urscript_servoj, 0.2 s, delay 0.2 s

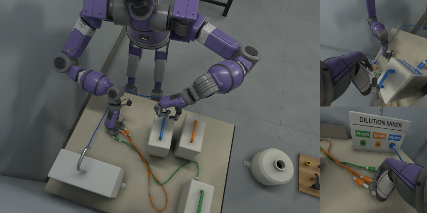R joints 77 34 -80 111 10 -78 117, 515 -38 778, 20 37 -91, 88 -48 0, 0, tips 18 36 105, 19 54 107, 6 44 68, -10 40 61. L joints 111 67 -65 112 108 -62 -65, 509 181 1057, 52 -7 -85, 13 99 0, 12, tips 17 -28 106, 18 -66 107, 6 -44 74, -10 -40 66. Torso joints 393. Base. Camera 814 166 1840, -41 -2 -91, -16 99 5
servoj([1.3394, 0.5943, -1.3983, 1.9428, 0.1714, -1.3583, 2.0421]) # right
rq_move(255) # right
set_thumb([0.018, 0.036, 0.105]) # right
set_index([0.019, 0.054, 0.107]) # right
set_middle([0.006, 0.044, 0.068]) # right
set_ring([-0.010, 0.040, 0.061]) # right
servoj([1.9297, 1.1713, -1.1389, 1.9591, 1.8861, -1.0785, -1.1400]) # left
rq_move(223) # left
set_thumb([0.017, -0.028, 0.106]) # left
set_index([0.018, -0.066, 0.107]) # left
set_middle([0.006, -0.044, 0.074]) # left
set_ring([-0.010, -0.040, 0.066]) # left
set_torso([0.393])
set_base([0.000, 0.000, 0.0000])

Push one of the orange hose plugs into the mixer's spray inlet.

servoj([1.3366, 0.6439, -1.3991, 1.9806, 0.1808, -1.3211, 2.0164]) # right
rq_move(254) # right
set_thumb([0.018, 0.039, 0.104]) # right
set_index([0.019, 0.051, 0.106]) # right
set_middle([0.006, 0.044, 0.064]) # right
set_ring([-0.010, 0.041, 0.057]) # right
servoj([1.9300, 1.1711, -1.1390, 1.9596, 1.8857, -1.0785, -1.1392]) # left
rq_move(222) # left
set_thumb([0.018, -0.027, 0.106]) # left
set_index([0.017, -0.066, 0.108]) # left
set_middle([0.006, -0.044, 0.075]) # left
